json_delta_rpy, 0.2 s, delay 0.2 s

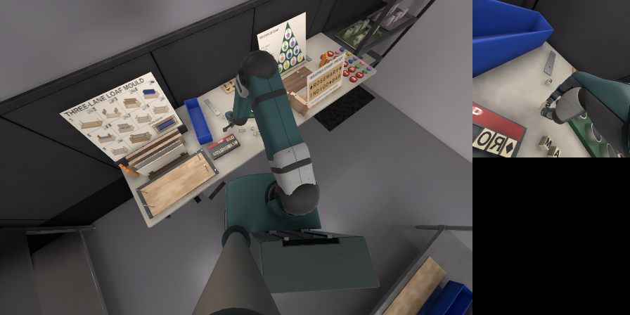R 564 178 48, 2 -4 -100, 93 36 0, 3, tips 15 34 124, 16 60 125, 6 44 68. Base. Head -3 68. Camera -2 170 893, 37 -2 -93, -5 -100 0

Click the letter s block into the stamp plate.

{"arm": {"position": {"x": -39.3, "y": 12.5, "z": 9.2}, "rotation": {"roll": 0.2, "pitch": 0.4, "yaw": 3.1}, "grip": 0.00}}
